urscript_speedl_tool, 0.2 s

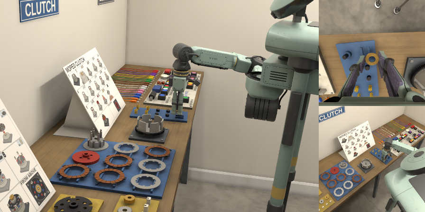R 113 550 1595, -1 100 0, -19 0 -98, 34. Base. Camera 1426, 2 32 95, 100 -6 0

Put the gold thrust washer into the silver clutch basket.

speedl(in_tool([-0.074, 0.175, -0.077, 0.00, 0.00, 0.00]), a=5)
rq_move(186)
set_base([0.000, 0.000, 0.00])
